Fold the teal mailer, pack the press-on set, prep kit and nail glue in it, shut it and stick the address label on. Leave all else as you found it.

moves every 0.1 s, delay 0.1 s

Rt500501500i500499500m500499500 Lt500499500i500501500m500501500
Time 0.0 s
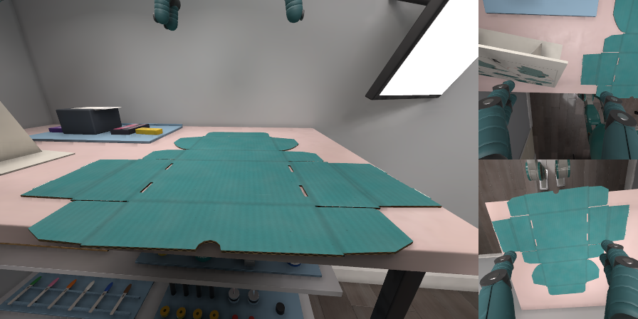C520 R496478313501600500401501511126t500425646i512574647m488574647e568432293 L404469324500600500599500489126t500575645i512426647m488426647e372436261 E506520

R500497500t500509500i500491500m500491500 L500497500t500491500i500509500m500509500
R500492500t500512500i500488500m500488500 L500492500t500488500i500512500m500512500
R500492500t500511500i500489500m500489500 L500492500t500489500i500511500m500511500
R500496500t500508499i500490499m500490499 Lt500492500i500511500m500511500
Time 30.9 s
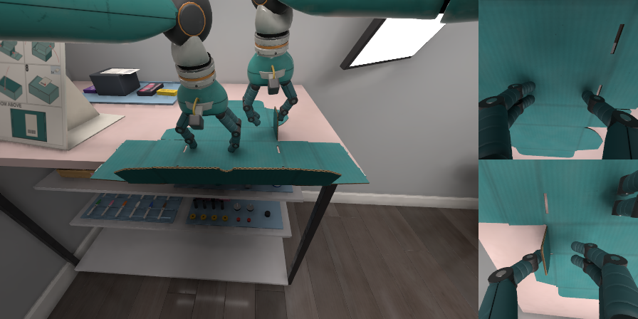C538 R517548353509597521400509501039t500471646i512528646m488527646e563490286 L486557336506598521400505505072t500546646i512457647m488455646e421492283 E500538

hold
R500500503 Li500489502
R499500504 Li500488502
R499501504
R500501503t500501500
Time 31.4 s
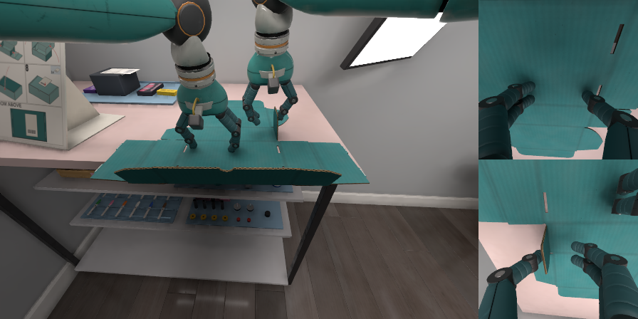C538 R517548354509597521400509501039t500471645i512528646m488527646e563489286 L486557336507598521400506505072t500546646i512457647m488455646e421492283 E500538

Li500487501
Lt500502500
Rt500499500i500495500m500496500
R501501502 Li500486501
R502501502i500495500m500496500
R502501502i500495500m500496500
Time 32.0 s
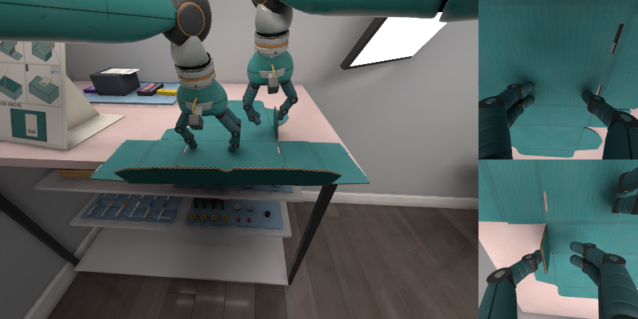C538 R517548354509597521400509501037t500470645i512525647m488525646e563489286 L486557336506598521400505505072t500545645i512456646m488455646e421492283 E500538

R502501502i500495500m500496500
R502501502i500495500m500496500 Lt500503500i500486501
R502501502i500495500m500496500
R502501502i500495500m500496500 Li500485501
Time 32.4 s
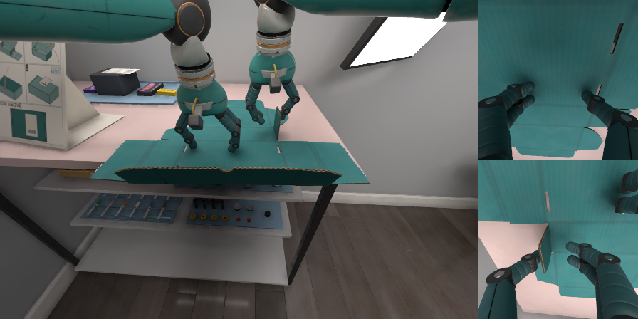C538 R518548354509597521400509501033t500470645i512519646m488520646e563489286 L486557336506598521400505505072t500545645i512456646m488455646e421492283 E500538

Ri500495500m500496500 Lt500503501
Ri500495500m500496500 Lt500504501
Ri500495500m500496500
Ri500495500m500496500
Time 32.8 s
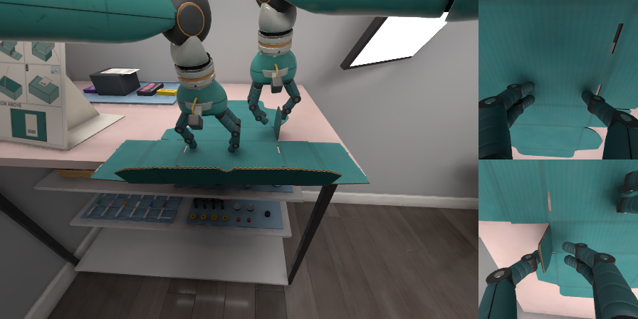C538 R518548354509597521400509501028t500470645i512514647m488516646e564489286 L486557336506598521400505505072t500545646i512456646m488455646e421492283 E500538

Ri500495500m500496500 Li500484501
Ri500495500m500496500
Ri500495500m500496500
R500503502i500496500m500496500
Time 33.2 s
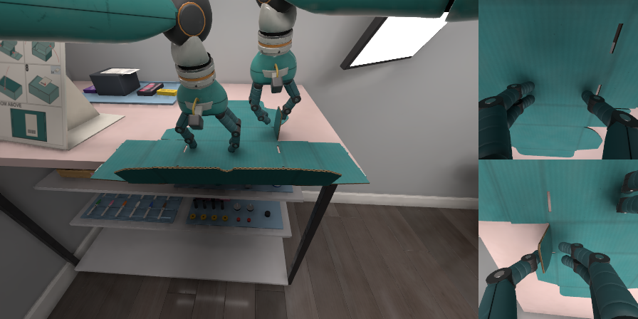C538 R518548354509597521400509501023t500470645i512508647m488512646e564489286 L486557336506598521400505505073t500545646i512456646m488455646e421492283 E500538

Rm500496500 Li500483501
Rm500496500 Lt500505500
Rm500501500
Rt500504499i500497498m500499499
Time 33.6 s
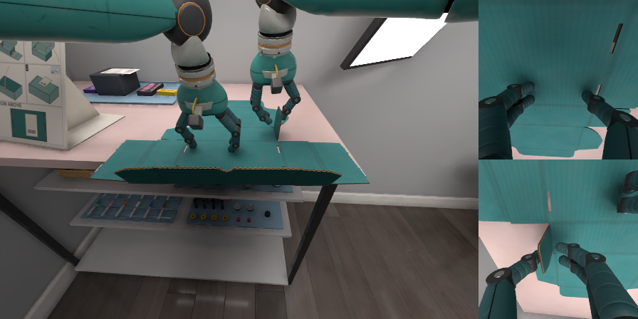C538 R518548354509597521400509501018t500470645i512504647m488507646e564490286 L486557336506598521400505506073t500546646i512456646m488455646e421492283 E500538

Rt500510498i500493497m500495498
Rt500515496i500490495m500491496
Ri500491496m500491496 Li500482500
Rt500511497i500492497m500492497
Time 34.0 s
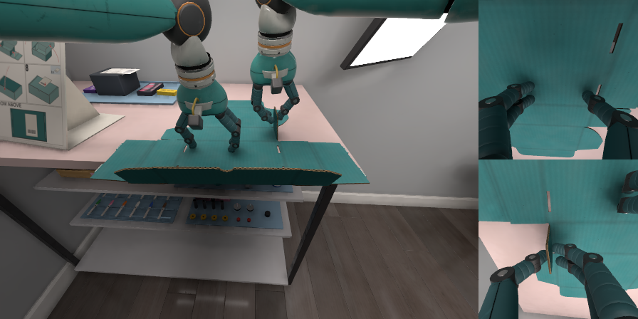C538 R518548354509597521400509501003t500479643i512497643m488501644e564490286 L486557336506598521400505506073t500546646i512456646m488455646e421492283 E500538

Ri500493498 Lt500504499
Ri500492497m500496499
Rt500508498i500491497m500496499
R500501501502500499500t500509497i500492496m500496499 Lt500502500i500483501
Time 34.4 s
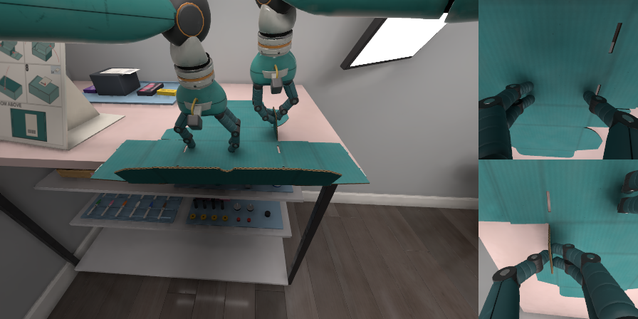C538 R518548354509597521400509501000t500481643i512496644m488497643e564490286 L486557336507598521400505506076t500548645i512454646m488455646e421492283 E500538

R500501497508500498500t500510497m500496499
R500500492515500496500m500495499
R500500489518501496500t500511496m500495498 Lt500501501
R499501488518501497500
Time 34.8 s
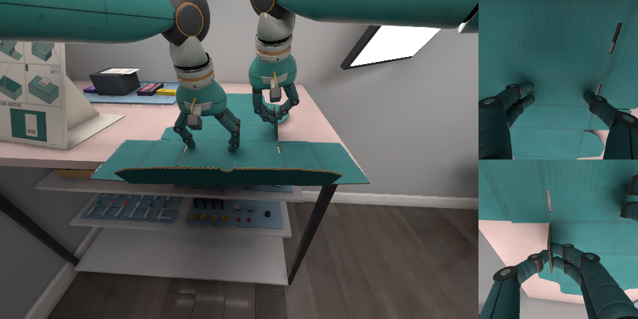C538 R518547352513592536401512504000t500481644i512496644m488497644e569492285 L486557336507598521400506506076t500548645i512455646m488455646e421492283 E500538

R499502487518501498500 Lt500500501
R499503486518501498500
R499505485515501499500
R499506484511502501500e509509494
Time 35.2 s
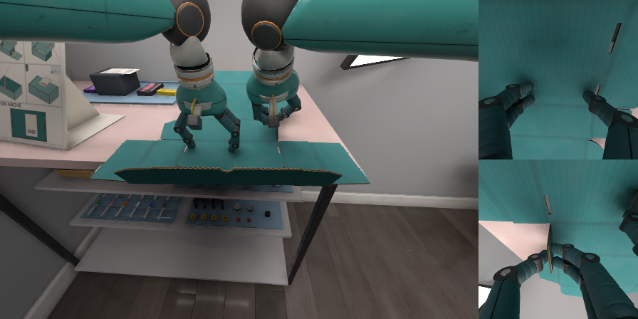C538 R518546348516578560401514509000t500481644i512496644m488496644e577497282 L486557336506598521400505506075t500547645i512454646m488455646e421492283 E500538

R500507484504503503500 Lt500500501
R500508484497504504500 Li500484501
R500510485489505505500 Lt500499500
R500511486485505506500
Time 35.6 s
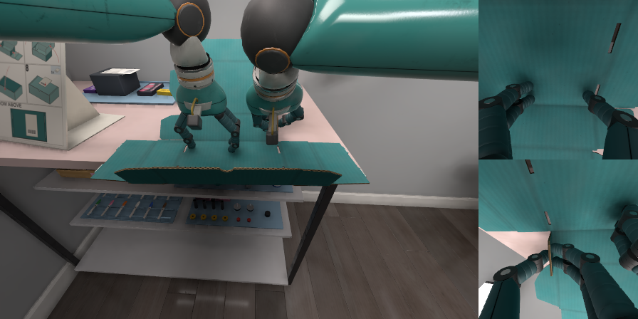C538 R518547341516576563401509514000t500481644i512496645m488496643e580500280 L486557336506598521400505506075t500547646i512454646m488455646e421492283 E500538

R500512488485504507500
R500514489486503507500
R500515491486502507500 Lt500499500i500485501
R500516495485502507500t500510497i500490495
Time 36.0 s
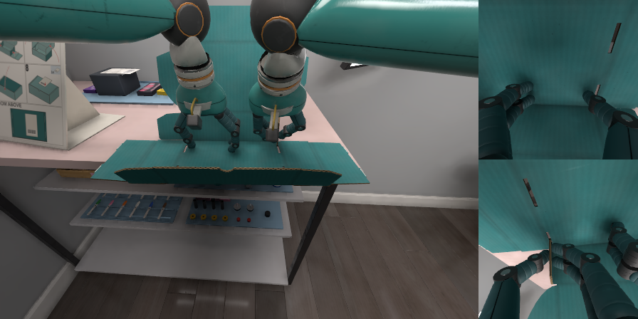C538 R518551336511588546402503518000t500481644i512497645m488496643e580501279 L486557337506598521400505506075t500547645i512454646m488455646e421492283 E500538

R500516500483501505500 Lt500498500
R500515503483500504500
R500511504489500503500
R501508504495500501500 Li500486501
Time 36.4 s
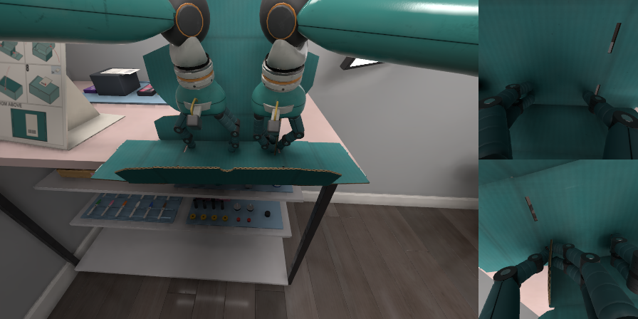C538 R518555334505596526402500519000t500481643i512497646m488496643e579502279 L486557337506598521400505506075t500547645i512454646m488455646e421492283 E500538

Ri500488493
hold
hold
R501508503 Lt500497500
R501511503t500508498i500489494m500497499 Lt500497501i500487502
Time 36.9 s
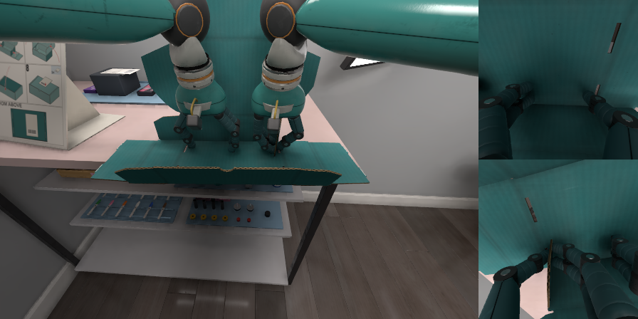C538 R517556334505597524402500519000t500481644i512497645m488496643e578501279 L485557337506598521400505506075t500547645i512454646m488455646e421492283 E500538

R501513503
R501515503i500490494m500498499
R501516503i500491495
R502516503t500510497i500494498m500498499 Li500488501
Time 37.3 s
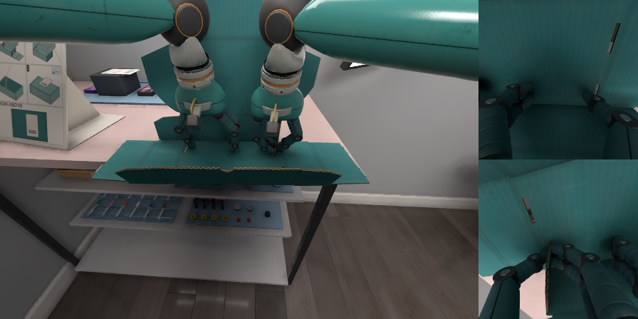C538 R517557335505597525402500519000t500480644i512495643m488495643e577502279 L485557337507598521400505506075t500546646i512454647m488455646e421492283 E500538

R503517502i500495499 Li500498500m500502500
R503518502 Lt500494499i500503499m500505500
Lt500490499i500506500m500507500
Lt500490499m500505500
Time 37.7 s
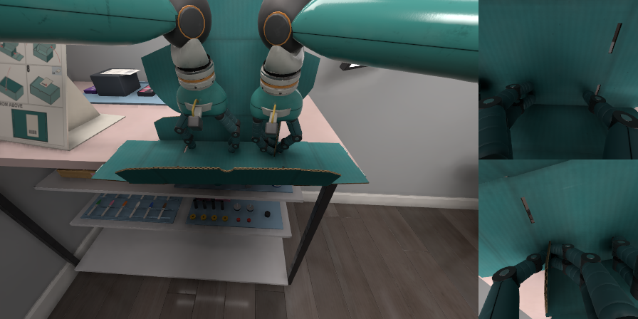C538 R517557335505597525402500519000t500479644i512495643m488494642e577502279 L486557337506598521400505506074t500548645i512455645m488458646e421492283 E500538

Lt500492500m500501500
Lt500496500i500503501m500498500
L499515499m500497500
R503518502502500500500 L498511499t500499501i500501502m500496501
R503517501505500500500 L498505499t500501500i500498502m500495500
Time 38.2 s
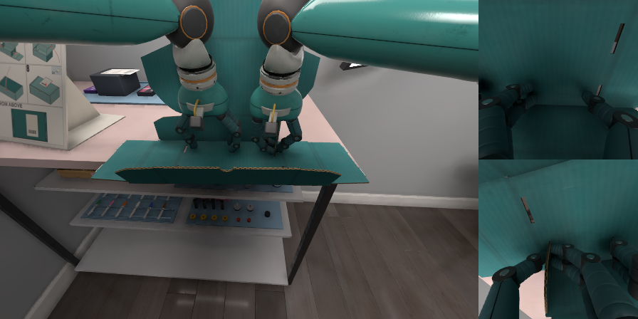C538 R517557335505597525402500519000t500479644i512495643m488494642e577502280 L486557337505598522400504505070t500545645i512456644m488460646e422492283 E500538

R503517501506499500500 L498499499499498501500t500503500i500497502m500495500
R503517501506499500500 L499490498501494499500m500496500
R503517500506499501500 L500472494505485493500i500498501
R503517500506500501500 L500458491507476488500e475489494
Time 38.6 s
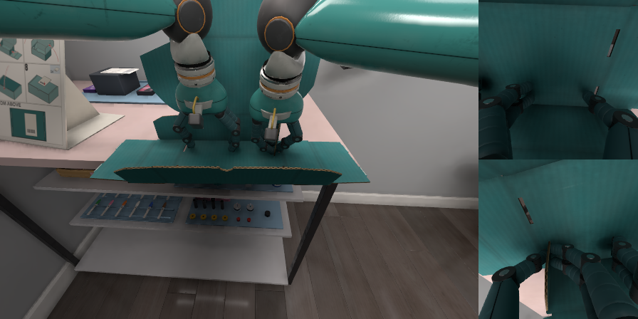C538 R517557335505594533402499519000t500479644i512494642m488494643e579503278 L486555335505598522400505501076t500547645i512453646m488454647e420491283 E500538

R503517500504500500500 L499453491508470484500e474489493
R503517500503499500500 L498451494509467483500i500501500
L497451499509466482500
L496451504509466482500
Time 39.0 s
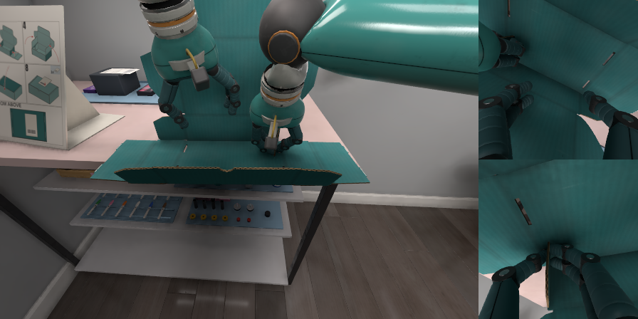C538 R517557334505591540402497519000t500478645i512494642m488494642e581505277 L485534332513592538411528463077t500548645i512452647m488454647e410487280 E500538

L495452507509467482500
L494452509509467483500
L494453510509467483500
L496456510508469484500
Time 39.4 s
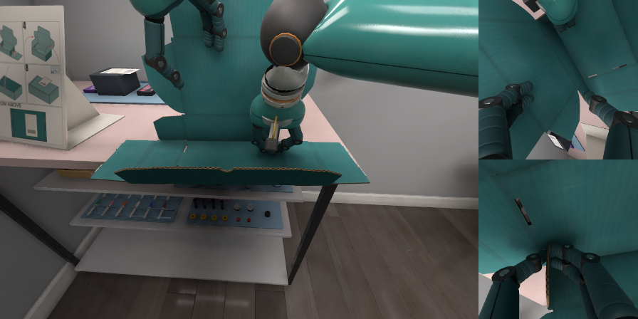C538 R517557334504591541402496519000t500478645i512494642m488494642e581505276 L482511334512582556449554433077t500548645i512453647m488454647e407484280 E500538

L497467512507474486500
L497480515506479489500
L498495519504485493500m500498500
L499507521502492496500m500499500
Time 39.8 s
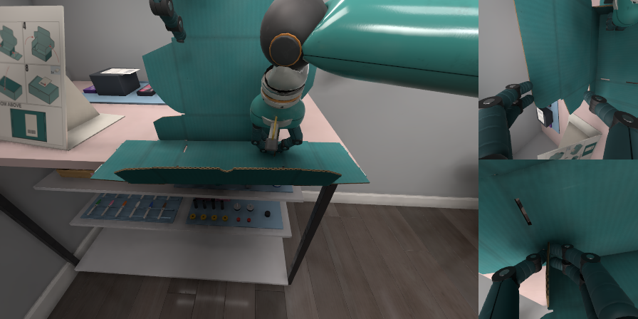C538 R517557334504591541402496519000t500478645i512494641m488494642e581505276 L480495339504573568491568427077t500548645i512453647m488454647e412482283 E500538

L500517522502497498500
L500521521503499500500e499507498
L500517519507500500500
L500509516513500500500
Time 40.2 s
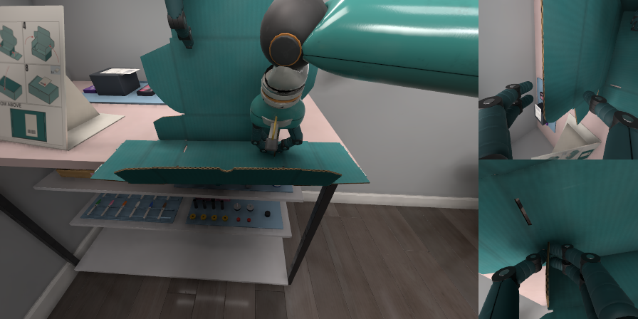C538 R517557334504591541402496519000t500478645i512494641m488494642e581505276 L480500347501570571499571430078t500548645i512453647m488453647e414484283 E500538

L501505512518501500500
L501503509521501500500
L501508506523501500500t500500501
L501514502523501500500
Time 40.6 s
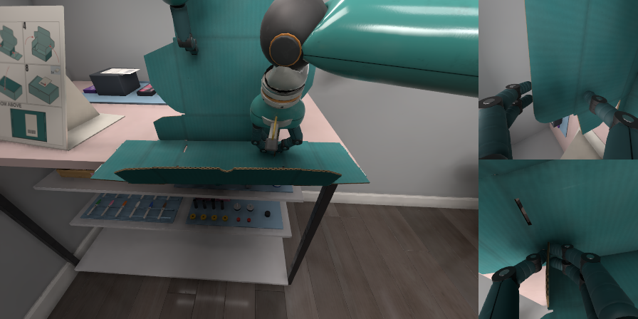C538 R517557335504591541402496519000t500478645i512494641m488494642e581505276 L480501352501551586499586449078t500548645i512453647m488453647e411490280 E500538

L500520499523500500500
L500525498522500499500e495529484
L501530499517501500500t500501500i500502500m500501500
L501532501512501500500t500498500i500508500m500508500
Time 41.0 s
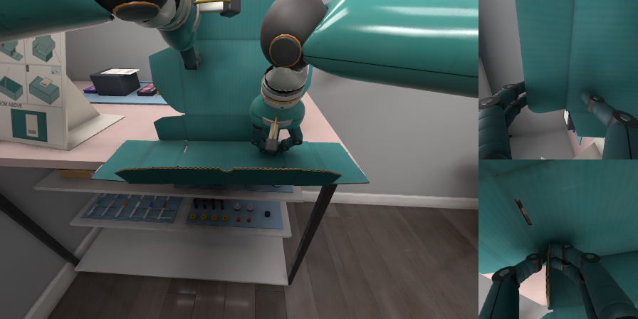C538 R517557335504591541402496519000t500478645i512494642m488494642e581505277 L480505352501519598500598481079t500544646i512447646m488448647e408501274 E500538

L501531500t500492499i500516500m500515500
L501529499t500483498i500523500m500522500
L500524498498500501500t500481497i500522500m500522500
L499524496495500501500t500511501i500500501m500499501
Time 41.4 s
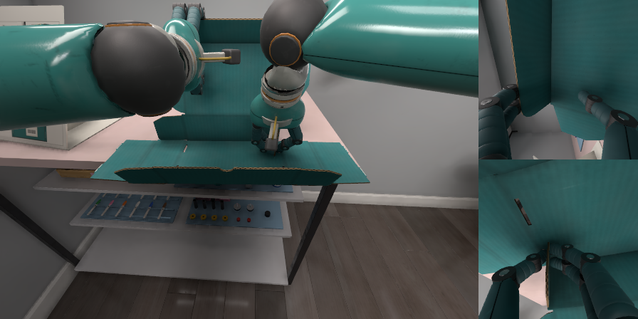C538 R517557335504591541402496519000t500478645i512494641m488494642e581505276 L480515351502507600501600493066t500537645i512453646m488454646e408509270 E500538

L499523496491499501500i500495500e499501498
L499521498489499501500i500493500m500492500e500498501
L499514501492499500500t500509500
L499511502495500500500t500507499
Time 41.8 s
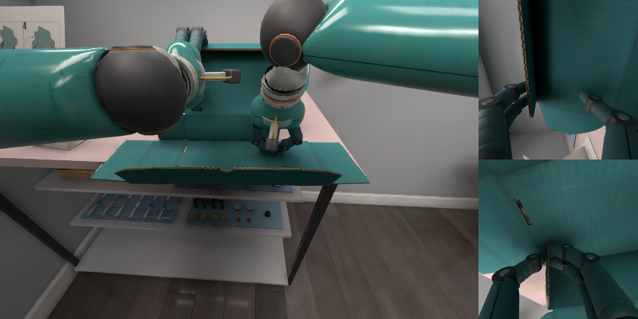C538 R517557335504591541402496519000t500478645i512494641m488494642e581505276 L480522348502516599500599484076t500543646i512449646m488450647e408510269 E500538

L499508503t500508500i500505501m500504500
Lt500507500i500507501m500506500
Lt500507500i500508501m500507500
Li500509500m500508500
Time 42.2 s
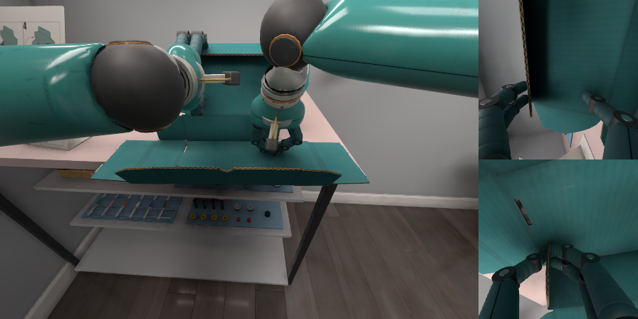C538 R517557335504591541402496519000t500478645i512494641m488494642e581505276 L480524348502519598500598481082t500546645i512447647m488448646e408510269 E500538

Li500509500m500508500
Lt500507500i500509500m500509500
Li500509500
Li500509500m500508500
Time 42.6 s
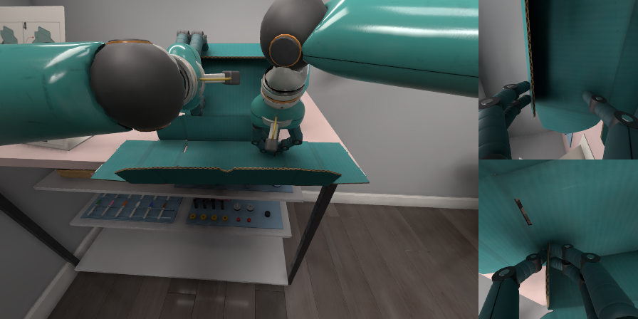C538 R517557335504591541402496519000t500478645i512494641m488494642e581505276 L480524348502519598500598481079t500547645i512450647m488451646e408510269 E500538

L499505502t500509500i500507500m500505500
L499496496498499500500t500510500i500506500
L499486489497499500500i500505500
L499479486497499501500t500498500
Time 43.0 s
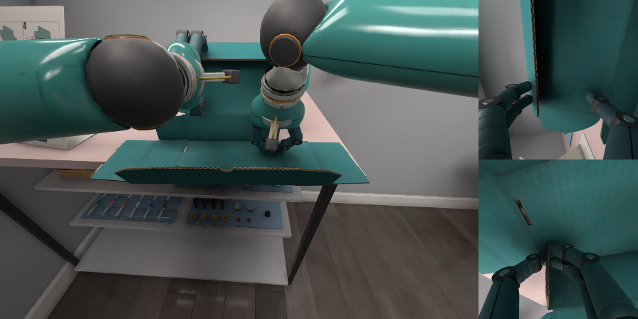C538 R517557335504591541402496519000t500478645i512494641m488494642e581505276 L480522347502520598500598480084t500554645i512453646m488453646e408509268 E500538

L498479485497499501500t500495500i500503500m500502500e495490504
L497480486496500500500t500494500i500501500m500500501e494488504
L494484487493501500500m500498500
L487493490487502500500i500497500m500496500
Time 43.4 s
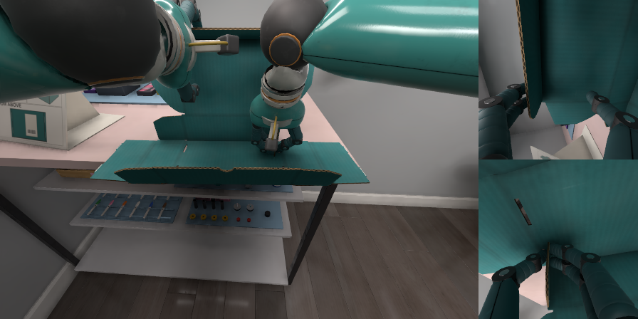C538 R517557335504591541402496519000t500478645i512494641m488494642e581505276 L479513339502524597500597476079t500552645i512456646m488455646e405506270 E500538

L478504494481503499500i500496500
L467516498474505499500
L460525501468506499500i500498500
L456530502465507499500e464468485
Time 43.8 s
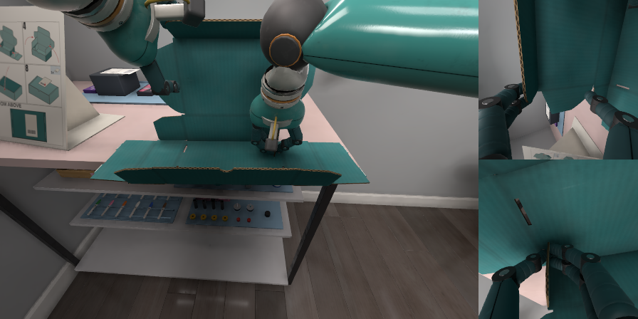C538 R517557334504591541402496519000t500478645i512494641m488494642e581505276 L470514335507548587498587452082t500550645i512450646m488452646e395499267 E500538

L455534502463507499500i500505501
L456531503464507499500
L461527503467507498500i500501500
L477516502480505498500
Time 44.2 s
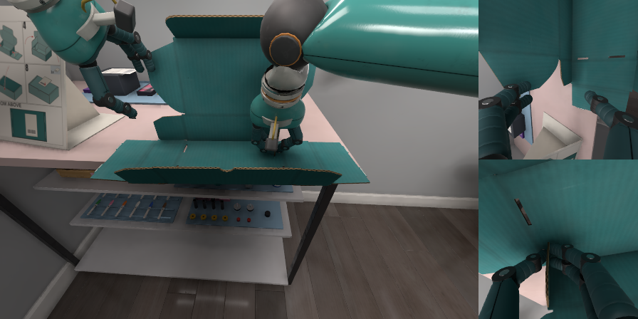C538 R517557335504591541402496519000t500478645i512494641m488494642e581505276 L452527335515585551491552415081t500550645i512451647m488452646e383487262 E500538

hold
L501503500498500500500
hold
hold
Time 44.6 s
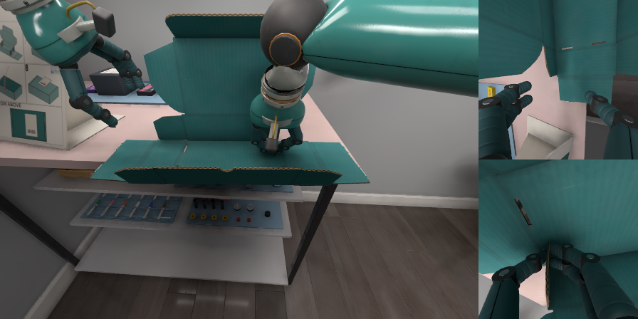C538 R517557335504591541402496519000t500478645i512494641m488494642e581505276 L446531334519592535488537408081t500550645i512451647m488452646e383485262 E500538

hold
hold
L501502503
L501502504
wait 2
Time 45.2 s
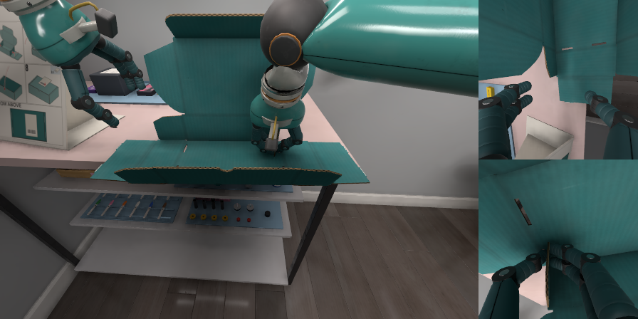C538 R517557335504591541402496519000t500478645i512494641m488494642e581505276 L446531335519592534489537408081t500550645i512451647m488452646e383485262 E500538

hold
L501511509t500495500i500505500m500505500
L502521516
L503526517i500505500m500505500
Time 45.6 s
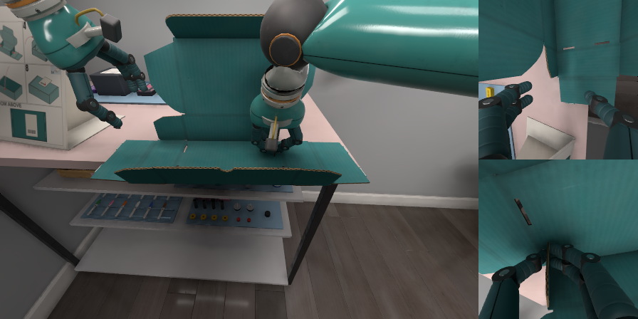C538 R517557335504591541402496519000t500478645i512494641m488494642e581505276 L447534337519592534489537408077t500548645i512453646m488454646e384486263 E500538

L503525515t500498500i500505500m500505500
L506525511t500498500i500505500m500504500
L507526506t500498500
L508525500t500499500i500501500m500501500
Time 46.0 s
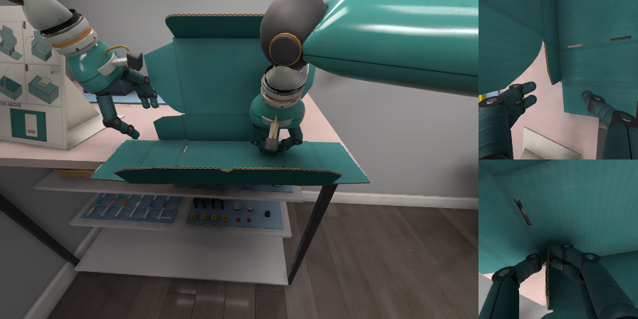C538 R517557334504591541402496519000t500478645i512494641m488494642e581505276 L449544342519592534489537408068t500545645i512459647m488459646e389491265 E500538

L508521495500499501500t500493500i500505500m500505500
L507513486501498502500t500497500i500501500m500501500
L506506478500497502500t500494500i500505500m500505500
L509502475500497502500t500501500i500499500m500499500
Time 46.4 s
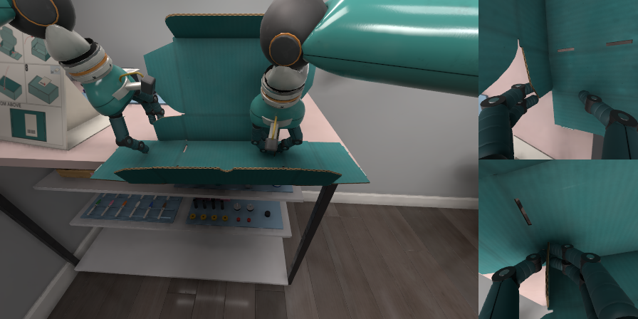C538 R517557334504591541402496519000t500478645i512494641m488494642e581505276 L451551337517592535490537408062t500540645i512461647m488462646e390496264 E500538

L514502476499497502500t500501500i500499500
L520502480499496502500e506502504
L524501485500496503500
L528500492500497503500
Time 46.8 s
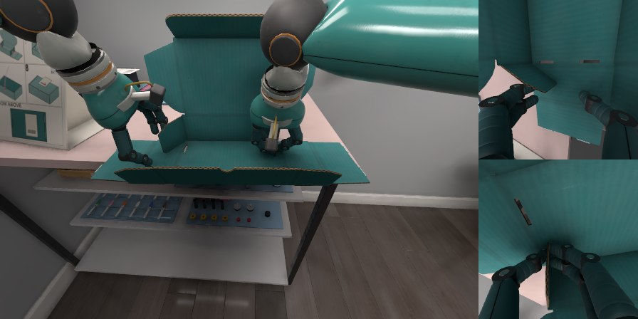C538 R517557335504591541402496519000t500478645i512494641m488494642e581505276 L458551327512593536494536407063t500541645i512459647m488461646e390497263 E500538

L530501499499497502500
L531500507500497502500
L529500513500497503500
L520500514
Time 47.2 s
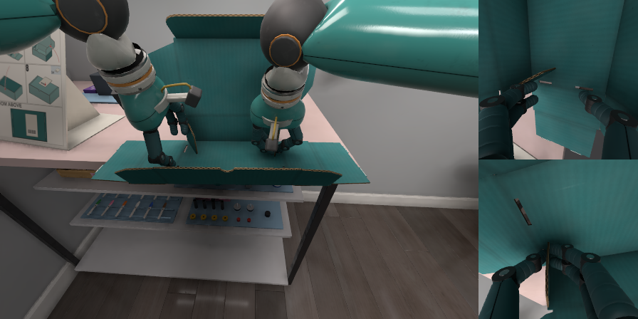C538 R517557335505591541402497519000t500478645i512494641m488494642e581505276 L470551327506593536498536407063t500541645i512460647m488461646e399500269 E500538

L512500510500498501500
L503494504500499500500
L496487499
L490479493499502500500
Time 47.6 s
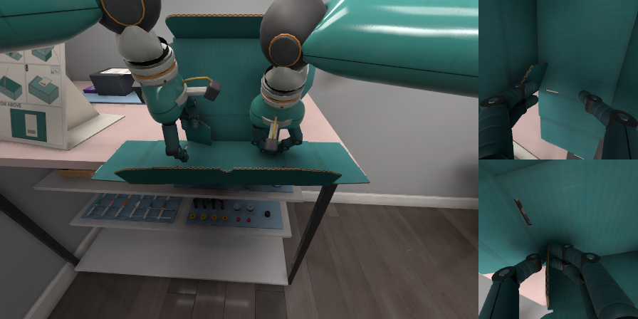C538 R517557335504591541402496519000t500478645i512494641m488494642e581505276 L474549330504593536500536407062t500541645i512461647m488461646e406500274 E500538

L485476488498502500500
L479476480496500500500
L474478472493499501500
L469478467491499502500e472481488
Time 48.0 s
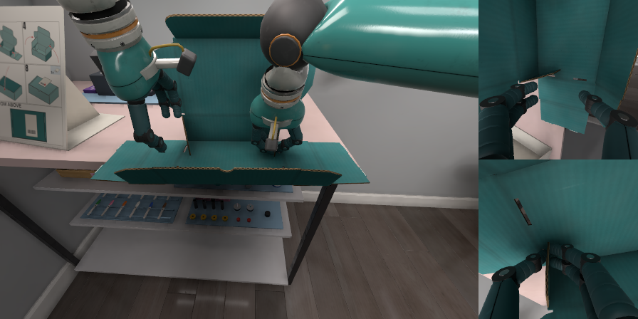C538 R517557335504591541402496519000t500478645i512493641m488494642e581505276 L466538322505594533498533406063t500541645i512461647m488461646e399495271 E500538

L468481464491498503500
L474493464493498502500
L482508465495499502500
L490520466
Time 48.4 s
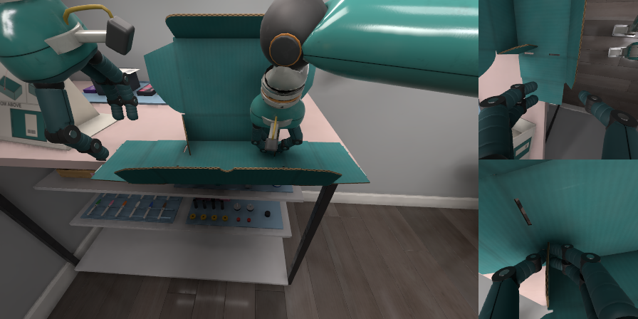C538 R517557335504591541402496519000t500478645i512493641m488494642e581505276 L454532306501597523499523403063t500541645i512460647m488461646e387488265 E500538

L495524469500500500500
L497517481
hold
hold
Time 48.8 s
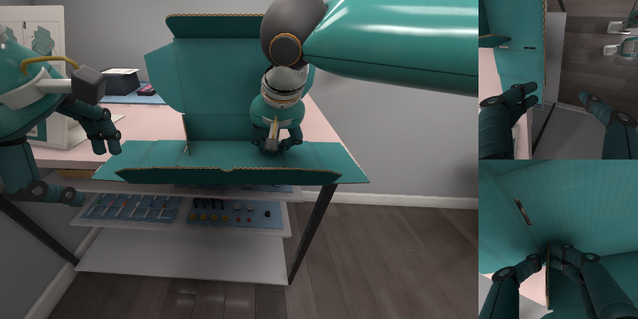C538 R517557335504591541402496519000t500478645i512493641m488494642e581505276 L452540295501597523499523403063t500541645i512460647m488461646e381492258 E500538

L501501502
L500503499
L498513488502500500500
L496523478504500500500
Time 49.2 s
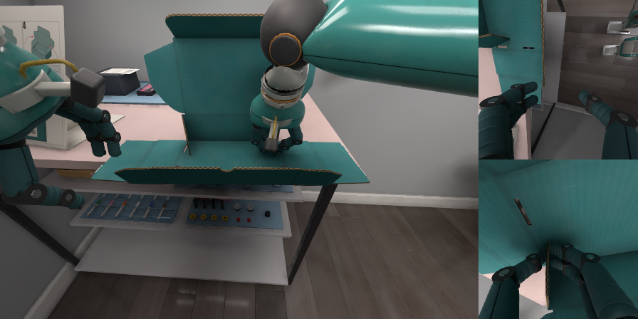C538 R517557335504591541402496519000t500478645i512494641m488494642e581505276 L451540294501597524499524403063t500541645i512460647m488461646e381492257 E500538

L496529483508501498500
L498532495512501496500
L499531506518501496500
L500528512523501497500
